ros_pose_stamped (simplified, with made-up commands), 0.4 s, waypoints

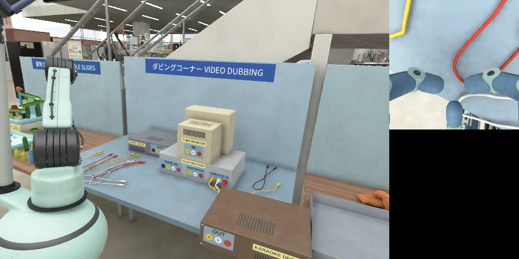R 288 410 27, 0 -1 -100, 9 -100 1, 25, tips 0 -21 132, 18 10 133, -18 11 132. Base. Camera -439 -661 622, 86 41 -29, 44 -90 4
pose: {position: {x: 0.2881, y: 0.4097, z: 0.0270}, orientation: {x: 0.999, y: 0.045, z: -0.002, w: 0.003}}
gripper: {position: 0.0253}
thumb: {thumb_x: 0.0000, thumb_y: -0.0205, thumb_z: 0.1324}
index: {index_x: 0.0175, index_y: 0.0103, index_z: 0.1329}
middle: {middle_x: -0.0182, middle_y: 0.0107, middle_z: 0.1323}
base: {forward: 0.0000, left: 0.0000, turn_left: 0.000}

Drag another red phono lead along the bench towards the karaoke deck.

pose: {position: {x: 0.2917, y: 0.4148, z: 0.0051}, orientation: {x: 1.000, y: -0.004, z: -0.002, w: 0.003}}
thumb: {thumb_x: 0.0000, thumb_y: -0.0210, thumb_z: 0.1333}
index: {index_x: 0.0176, index_y: 0.0103, index_z: 0.1323}
middle: {middle_x: -0.0175, middle_y: 0.0105, middle_z: 0.1324}
